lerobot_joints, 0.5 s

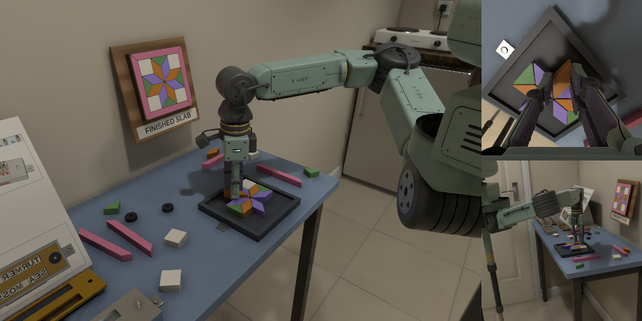R joints 46 106 -85 121 -73 85 13, 615 114 49, 0 0 -100, 88 -48 0, 24. Torso joints 549. Base. Camera 71 487 486, 71 -51 -48, -58 -82 2
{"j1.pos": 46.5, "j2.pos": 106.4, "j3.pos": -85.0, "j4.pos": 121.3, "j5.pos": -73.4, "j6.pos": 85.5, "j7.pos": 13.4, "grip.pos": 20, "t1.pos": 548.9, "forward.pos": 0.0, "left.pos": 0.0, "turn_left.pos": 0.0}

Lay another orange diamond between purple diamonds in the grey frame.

{"j1.pos": 46.7, "j2.pos": 106.6, "j3.pos": -85.3, "j4.pos": 121.8, "j5.pos": -73.5, "j6.pos": 85.5, "j7.pos": 14.2, "grip.pos": 28, "t1.pos": 549.0, "forward.pos": 0.1, "left.pos": -0.1, "turn_left.pos": 0.0}
